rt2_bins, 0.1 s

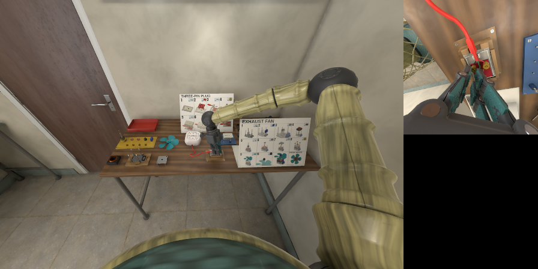R 693 -154 72, -18 -23 -96, 77 -64 0, 10. Camera 134 -8 710, 75 -7 -66, -9 -100 0

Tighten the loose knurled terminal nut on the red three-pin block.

0 126 130 127 128 128 89 255
